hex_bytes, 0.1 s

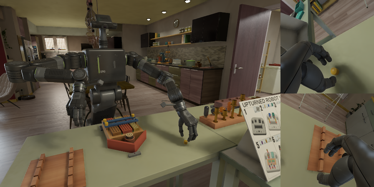R -284 310 663, -1 100 0, 8 0 -100, 50, tips 15 14 124, 24 79 125, 6 79 125, -10 40 66, -22 39 59. L 234 422 699, 1 100 0, -54 0 84, 35, tips 15 -22 124, 24 -72 125, 6 -72 125, -10 -40 66, -21 -39 60. Base. Camera 462, 0 26 97, 100 1 0

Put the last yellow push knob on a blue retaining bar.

80080080080080080079B8008008008008008008008008008008008008008008007FA7FF828800800800B2A7FF7BD800801843800800834800800800800800800800800800800
